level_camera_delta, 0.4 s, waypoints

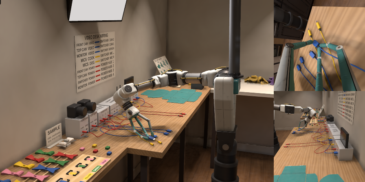R 66 701 1861, 55 76 -34, -65 64 40, 19, tips 0 -34 201, 6 3 200, -6 3 199. Base. Camera 717, 0 22 98, 100 0 0

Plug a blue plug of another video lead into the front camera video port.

R500500500500500500491t500513499i500500500m500500500
